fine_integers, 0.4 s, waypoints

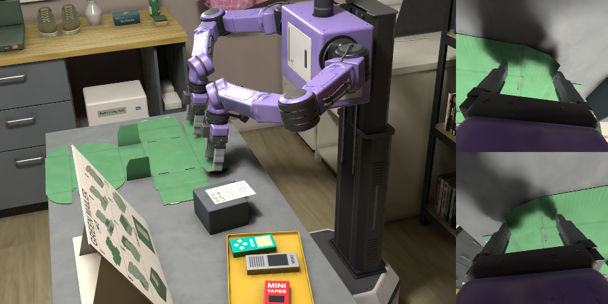R 455 -138 33, 17 -6 -98, 0 100 -6, 94. L 456 134 33, 17 6 -98, 0 100 6, 94. Base. Camera 808 1725 923, -21 -86 -47, -96 27 -5
45538,-13815,3341,-30,29646,-920,9400,45592,13369,3278,39,29670,932,9400,0,0,0

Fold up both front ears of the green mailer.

45474,-9354,8111,288,29552,2739,9351,45509,8953,8095,-225,29526,-2730,9400,4,0,1
